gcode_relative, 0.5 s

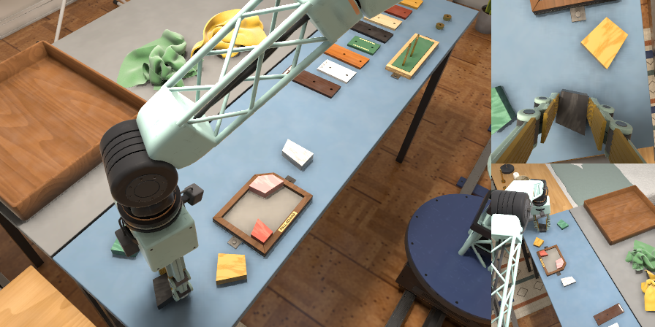R 543 866 39, 0 0 -100, -95 32 0, 49. Camera 224 1064 799, 38 -51 -77, -80 -60 0

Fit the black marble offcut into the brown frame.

G91 G1 X-9.4 Y-40.9 Z37.5 A0.0 B-0.1 C-9.3 S46.8
